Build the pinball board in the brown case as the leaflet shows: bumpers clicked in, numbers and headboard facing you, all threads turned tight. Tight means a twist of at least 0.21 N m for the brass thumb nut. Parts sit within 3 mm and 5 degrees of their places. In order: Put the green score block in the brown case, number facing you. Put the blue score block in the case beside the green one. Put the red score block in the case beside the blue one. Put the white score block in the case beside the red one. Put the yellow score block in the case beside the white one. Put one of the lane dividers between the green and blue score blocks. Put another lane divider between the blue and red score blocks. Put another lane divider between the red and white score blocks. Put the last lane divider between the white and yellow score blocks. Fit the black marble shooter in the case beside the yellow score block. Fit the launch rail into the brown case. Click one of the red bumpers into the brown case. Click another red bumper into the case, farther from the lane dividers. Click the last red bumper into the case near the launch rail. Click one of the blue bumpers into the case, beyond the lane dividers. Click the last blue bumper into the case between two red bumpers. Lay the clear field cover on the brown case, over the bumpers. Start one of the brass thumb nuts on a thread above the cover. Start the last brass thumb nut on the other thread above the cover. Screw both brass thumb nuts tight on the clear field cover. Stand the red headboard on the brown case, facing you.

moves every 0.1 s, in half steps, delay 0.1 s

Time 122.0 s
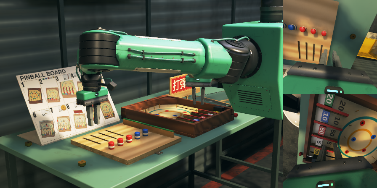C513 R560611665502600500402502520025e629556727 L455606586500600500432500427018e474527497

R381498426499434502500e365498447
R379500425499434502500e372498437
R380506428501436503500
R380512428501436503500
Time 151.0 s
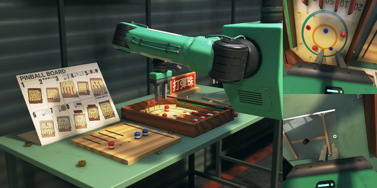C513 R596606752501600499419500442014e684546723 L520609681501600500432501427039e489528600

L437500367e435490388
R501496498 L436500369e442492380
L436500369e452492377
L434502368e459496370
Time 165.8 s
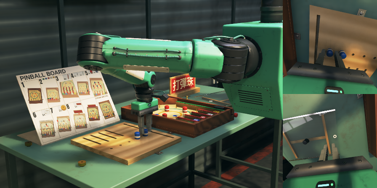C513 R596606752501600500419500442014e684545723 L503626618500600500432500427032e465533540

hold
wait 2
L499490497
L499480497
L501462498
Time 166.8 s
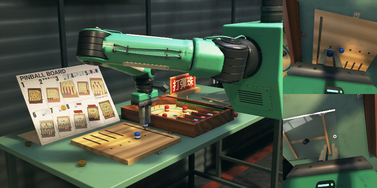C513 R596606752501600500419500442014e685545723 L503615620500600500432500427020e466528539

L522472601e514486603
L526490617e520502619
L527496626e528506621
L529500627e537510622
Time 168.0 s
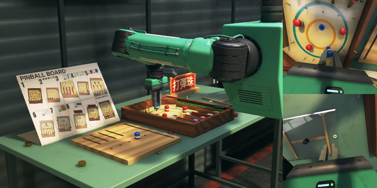C513 R596606752501600499419500442014e684545723 L518618685501600499432500427020e488535600

hold
hold
hold
hold
hold
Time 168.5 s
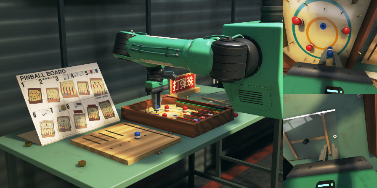C513 R596606752501600499419500442014e685545723 L518620686501600499432500427020e488536601

L499498497
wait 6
L499500497
L501504496
L501512496
L499518497
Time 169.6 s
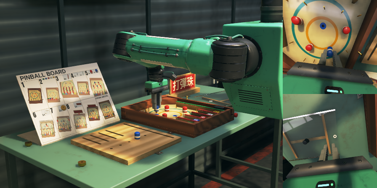C513 R596606752501600499419500442014e685545723 L517620686501600499432500427020e488537601

L501522498
L501520498
L499516497
L501516498
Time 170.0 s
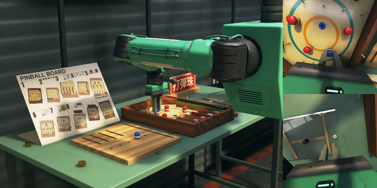C513 R596606752501600500419500442014e684545723 L517624686501600499432500427020e489539601

hold
hold
L499510497
L499504497
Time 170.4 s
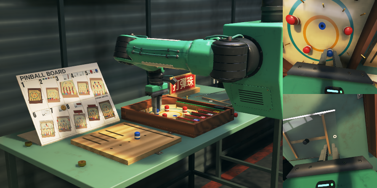C513 R596606752501600500419500442014e684545723 L517624686501600499432500427020e489539601

L501498498
L501492498
hold
hold
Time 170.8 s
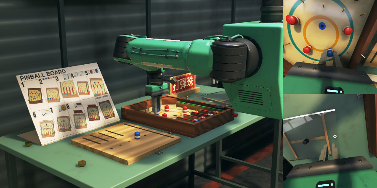C513 R596606752501600499419500442014e684545723 L517624686501600499432500427020e489539601

L501492498503500499512
hold
L499492497500500500500
hold
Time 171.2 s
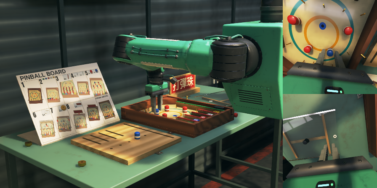C513 R596606752501600500419500442014e685545723 L518623686501600501432501427032e488539601

hold
L501490496
L501476496
L498450489e496472492
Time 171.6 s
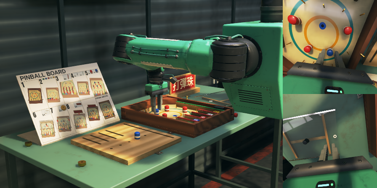C513 R596606752501600499419500442014e685545723 L517623686501600500432501427032e488539601

L495434475e487458480
L486440448e473456458
L477462418500500500507
L469482391
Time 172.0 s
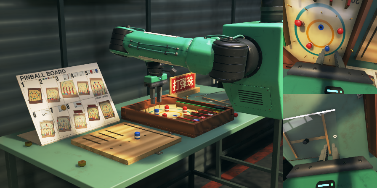C513 R596606752501600499419500442014e685545723 L516612681501600500432501427032e485530595

L464494373
L461504366e450488388
L461510364e456494382
L461516364e462500376
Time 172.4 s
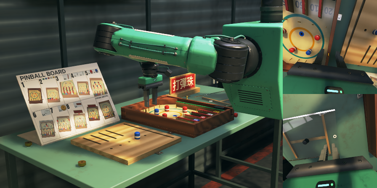C513 R596606752501600499419500442014e685545723 L509610657501600501432501427039e473526573

L463522363e471506378
L462530365e479512379
L463530370e486516376
L468524388e496516394
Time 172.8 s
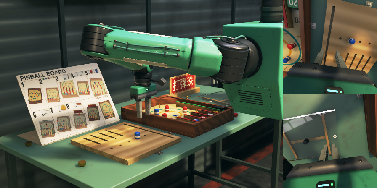C513 R596606752501600499419500442014e685545723 L500614629500600501432501427039e467527547

L476518412
L486510448
L493504474
hold
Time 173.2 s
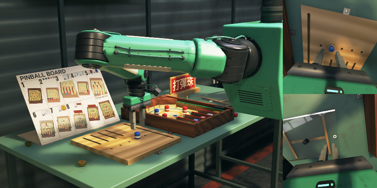C513 R596606752501600500419500442014e685545723 L495618610500600501432501427039e466530527

hold
hold
hold
L499506497
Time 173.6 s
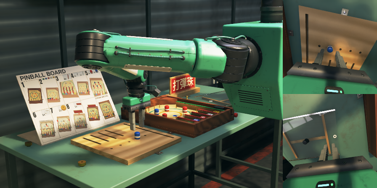C513 R596606752501600499419500442014e684545723 L495618610500600500432500427039e466530526

L501514496
L501526496
L499532497
L501526498498500499500
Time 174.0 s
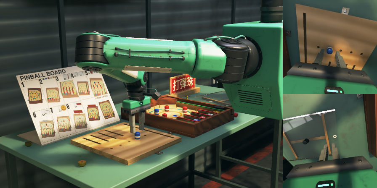C513 R596606752501600500419500442014e684545723 L494622609500600500432500427039e466531527

L501514498
hold
hold
L499498497502500501461
